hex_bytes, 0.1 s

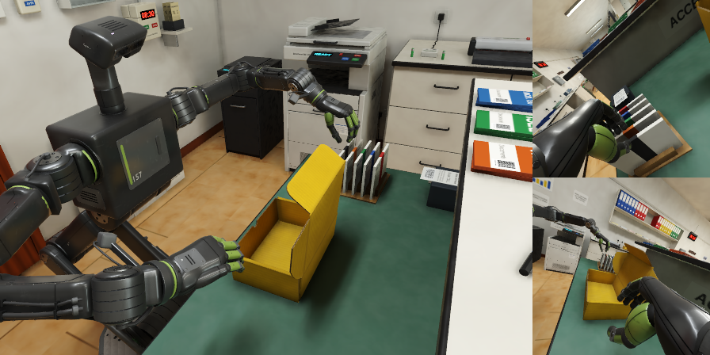R -122 503 511, 13 85 51, 75 -42 51, 47, tips 15 16 124, 21 78 126, 4 78 125, -13 78 122, -27 81 109. L 217 508 1050, 25 96 -14, -83 29 48, 18, tips 15 -30 125, 21 -63 125, 4 -63 125, -12 -63 122, -27 -66 109. Base. Camera 1460, -2 52 85, 100 5 0

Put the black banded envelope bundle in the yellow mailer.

80080080080080080080B80080080080080080080080080080080080080080080080280881F800800800D13800800800800800800800800800800800800800800800800800800
